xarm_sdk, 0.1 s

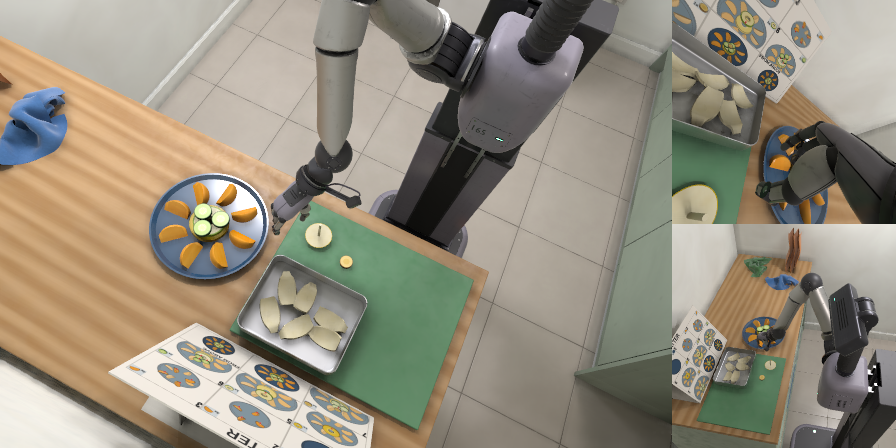R 436 -288 121, 2 -2 -100, 87 -49 3, 33, tips 13 8 104, 13 70 106, 6 36 62, -8 34 55. Base. Camera 801 -94 1016, -42 -11 -90, -44 89 10
arm.set_servo_cartesian([436.5, -287.9, 120.7, 178.6, 0.2, 60.6])
arm.set_gripper_position(346)
arm.move_thumb(12.8, 7.8, 104.2)
arm.move_index(12.5, 70.2, 105.5)
arm.move_middle(5.6, 36.2, 61.9)
arm.move_ring(-8.3, 33.7, 55.2)
base.move(0.0, 0.0, 0.0)

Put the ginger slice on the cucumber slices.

arm.set_servo_cartesian([422.6, -208.0, 119.1, 179.1, -0.1, 65.9])
arm.move_thumb(12.6, 7.3, 104.2)
arm.move_index(12.6, 70.9, 105.5)
arm.move_middle(5.6, 36.5, 61.4)
arm.move_ring(-8.3, 33.7, 54.9)
base.move(0.0, -0.1, 0.0)
